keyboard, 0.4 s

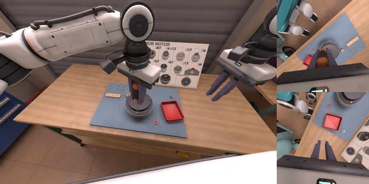R 311 299 241, -1 100 0, -22 0 98, 20. L -3 304 228, 0 100 1, -77 0 63, 29. Base. Head -8 49. Camera 509, 0 75 66, 100 0 0

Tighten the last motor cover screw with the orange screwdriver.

L> a1 r3 q31 x29
